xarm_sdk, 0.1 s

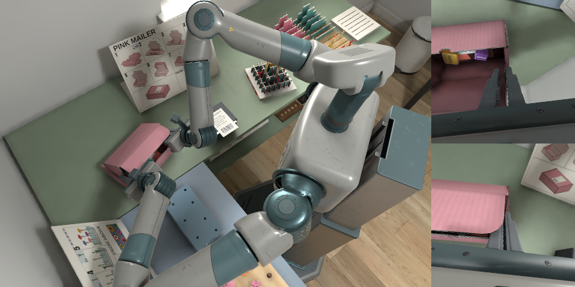R 565 25 111, 71 -14 -70, -22 -97 -4, 2. L 605 230 112, 71 -14 -69, 15 99 -4, 13. Base. Camera 162 520 1185, 17 -44 -88, -91 -41 3
right.set_servo_cartesian([565.5, 25.4, 111.0, -177.1, -45.8, -15.0])
right.set_gripper_position(13)
left.set_servo_cartesian([605.4, 230.5, 112.1, -176.8, 46.2, 173.5])
left.set_gripper_position(87)
base.move(0.0, 0.0, 0.0)

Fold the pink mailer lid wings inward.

right.set_servo_cartesian([565.6, 25.3, 111.0, -177.0, -45.9, -15.1])
right.set_gripper_position(0)
left.set_servo_cartesian([603.4, 230.2, 113.9, -176.7, 46.1, 173.5])
left.set_gripper_position(86)
base.move(0.0, 0.1, 0.0)
